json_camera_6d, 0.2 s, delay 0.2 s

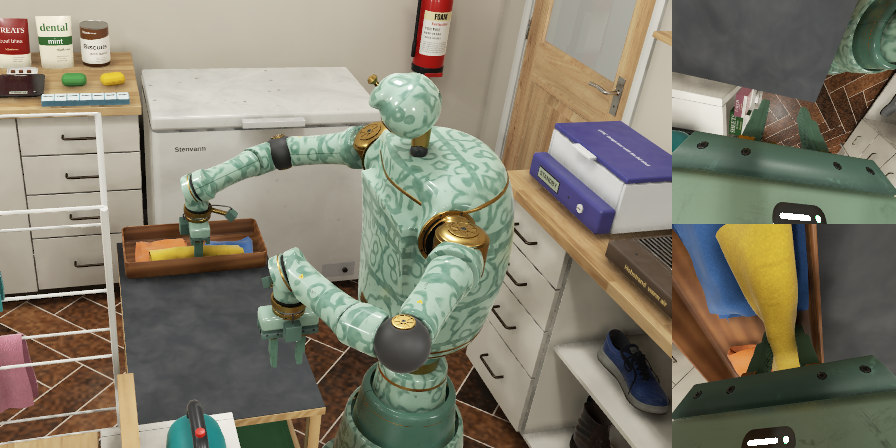R -360 79 2004, -12 81 58, 28 59 -76, 29. L -99 267 1540, -7 86 51, 96 -8 28, 40. Base. Camera 1132, 8 -86 -50
{"right": {"position": [-0.360, 0.079, 2.004], "rotation": [0.954, -0.072, 0.291, 0.276, 0.586, -0.761], "gripper": 0.029}, "left": {"position": [-0.099, 0.267, 1.540], "rotation": [-0.283, -0.507, 0.814, 0.956, -0.084, 0.280], "gripper": 0.040}, "base": [0.000, 0.000, 0.000]}

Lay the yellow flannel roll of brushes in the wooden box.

{"right": {"position": [-0.359, 0.081, 2.005], "rotation": [0.954, -0.076, 0.290, 0.283, 0.552, -0.785], "gripper": 0.019}, "left": {"position": [-0.099, 0.267, 1.540], "rotation": [-0.283, -0.507, 0.814, 0.956, -0.084, 0.281], "gripper": 0.040}, "base": [0.000, 0.000, 0.000]}
